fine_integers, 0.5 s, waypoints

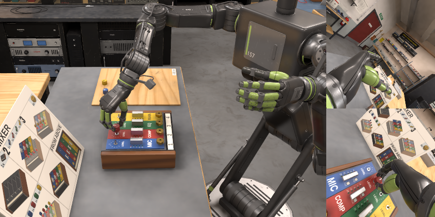R 628 -123 111, -1 1 -100, 100 5 -1, 17, tips 15 29 124, 23 61 125, 6 61 125, -10 42 56, -22 42 51. L 469 256 419, 63 -77 9, -76 -64 -13, 96, tips 15 12 123, 21 -106 124, 4 -106 125, -13 -107 122, -28 -104 102. Base. Camera 1007 710 782, -47 -69 -55, -83 56 2
62791,-12287,11106,-21580,-22630,31,1661,1500,2933,12429,2332,6077,12526,628,6111,12524,-1027,4250,5603,-2182,4155,5120,46909,25577,41908,15831,-8853,18501,9600,1501,1198,12309,2111,-10566,12423,398,-10620,12530,-1256,-10690,12154,-2815,-10437,10222,0,0,0

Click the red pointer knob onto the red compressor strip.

62739,-12232,11218,-20937,-23188,-112,164,1699,4333,12018,2294,5471,12297,628,5411,12224,-1066,4302,5576,-2146,4154,5120,46933,25575,41895,15823,-8857,18515,9600,1500,1195,12310,2112,-10562,12425,398,-10616,12531,-1257,-10692,12153,-2816,-10435,10223,0,-11,-1
